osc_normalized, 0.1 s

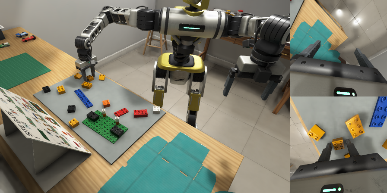R 158 -526 31, -1 0 -100, 86 -51 0, 47. L 499 157 286, 0 0 -100, 0 100 0, 110. Base. Camera 991 -116 661, -75 -7 -66, -13 99 3

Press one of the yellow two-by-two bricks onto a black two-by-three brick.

[0.003, 0.000, -0.003, 0.000, 0.000, 0.000, 0.14, 0.000, 0.000, 0.000, 0.000, 0.000, 0.000, -1.00, 0.000, 0.000, 0.000]
